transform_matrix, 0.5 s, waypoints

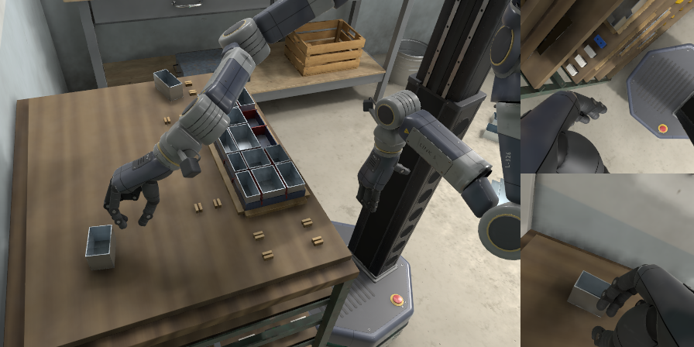R 711 -51 966, 23 14 -96, 90 -41 16, 19, tips 15 30 124, 23 63 125, 6 63 125, -10 40 66, -21 39 59. L 140 89 880, -60 23 -76, -75 15 64, 96, tips 15 12 123, 21 -106 124, 4 -106 125, -13 -107 122, -28 -104 102. Base. Camera 814 462 1576, -44 -57 -70, -83 56 6
right matrix: 0.369 0.900 0.233 0.711 0.903 -0.407 0.139 -0.051 0.220 0.159 -0.962 0.966; gripper: 0.019; thumb: 0.015 0.030 0.124; index: 0.023 0.063 0.125; middle: 0.006 0.063 0.125; ring: -0.010 0.040 0.066; little: -0.021 0.039 0.059
left matrix: -0.260 -0.755 -0.602 0.140 -0.962 0.149 0.229 0.089 -0.083 0.639 -0.765 0.880; gripper: 0.096; thumb: 0.015 0.012 0.123; index: 0.021 -0.106 0.124; middle: 0.004 -0.106 0.125; ring: -0.013 -0.107 0.122; little: -0.028 -0.104 0.102
base: 0.000 0.000 0.000

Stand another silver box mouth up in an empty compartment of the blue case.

right matrix: 0.387 0.889 0.243 0.759 0.897 -0.425 0.125 -0.047 0.214 0.169 -0.962 0.960; index: 0.023 0.064 0.126; ring: -0.010 0.040 0.065
left matrix: -0.260 -0.755 -0.602 0.140 -0.962 0.148 0.229 0.089 -0.084 0.639 -0.765 0.880
